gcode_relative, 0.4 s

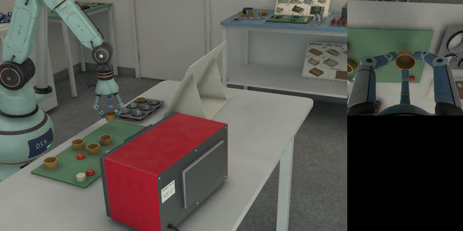R 311 118 830, 1 0 -100, 51 86 0, 42, tips 0 -29 146, 25 15 146, -26 15 146. Base. Camera 1295 -1247 1520, -42 82 -40, 90 43 -5

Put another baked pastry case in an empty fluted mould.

G91 G1 X-9.7 Y91.5 Z0.5 A0.0 B0.0 C0.0 S27.0
